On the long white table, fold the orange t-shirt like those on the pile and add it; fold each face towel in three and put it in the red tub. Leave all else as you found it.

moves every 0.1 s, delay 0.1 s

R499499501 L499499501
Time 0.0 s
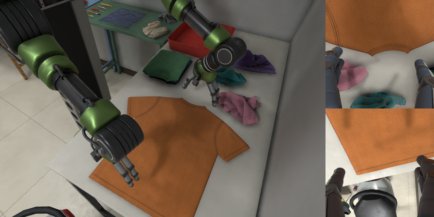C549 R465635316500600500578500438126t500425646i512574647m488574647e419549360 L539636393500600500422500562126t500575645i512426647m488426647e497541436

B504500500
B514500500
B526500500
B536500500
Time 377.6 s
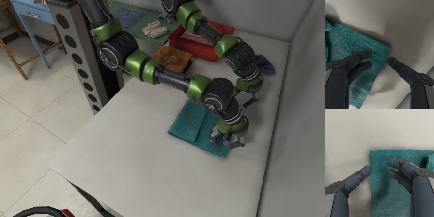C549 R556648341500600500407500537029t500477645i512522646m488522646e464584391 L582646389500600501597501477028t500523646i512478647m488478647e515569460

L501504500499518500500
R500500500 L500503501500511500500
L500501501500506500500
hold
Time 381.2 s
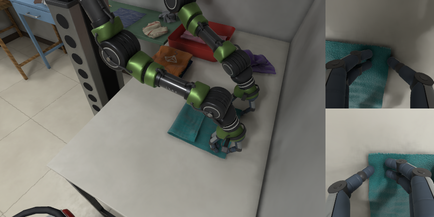C549 R556656341500600500407500537019t500482645i512518646m488518646e466583390 L582656388500600500589500454025t500521646i512479646m488480646e517567459

R496502503t500509497i500493498 L495501504t500495500i500505500m500505500
R496501503i500494498m500494498 L495501504t500495500i500505500m500505500
R496501502t500505499i500496499m500495499 L494502504t500495500i500505500
R495501502i500496499 L494501504t500495500i500504500m500504500
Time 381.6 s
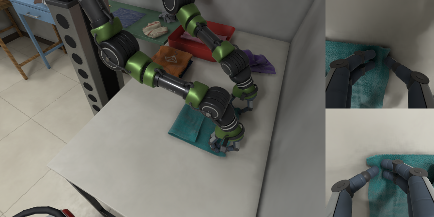C549 R555656342500600500407500537004t500490642i512511644m488512645e465583390 L581656389500600500589500454014t500516646i512484646m488486646e516569461

R495502502 L494501504t500495500i500504500m500504500
Rt500503499i500497500m500496499 L495502504t500495500i500504500m500504500
R497502502 Lt500495500i500503501m500504501
Lt500494500i500503501m500503501
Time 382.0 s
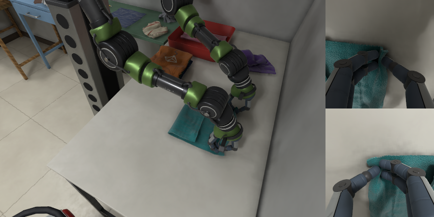C549 R554657342500600500407500537000t500492642i512507644m488509644e464584391 L580656389500600500589499454004t500511646i512490646m488490646e514571462

Li500503501m500504501
Rt500503500i500499500 Lt500498499i500505500m500505500
Li500505500m500506500
Rm500497500 Li500506499m500502499
Ri500498499m500496499 Li500506499
Rt500503499i500498500 L500502502i500506499
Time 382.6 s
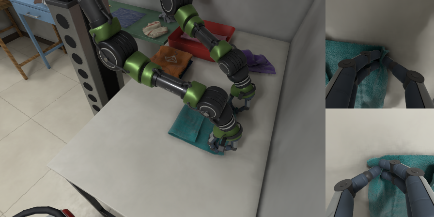C549 R554656342500600500407500537000t500494642i512507644m488509645e464584391 L579656390500600499589499454002t500512647i512494647m488493647e514571462

Rm500495499 L500501502t500494498i500502499m500503499
Ri500498500 Lt500490496i500505498m500507498
Lt500486494i500508496m500510496
Rt500504499i500497499 Li500509496m500510496
Lt500486494
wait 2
R497498502500500498500m500495498 L497497503500500499500
R494493504499500497500 L495492504499501497500
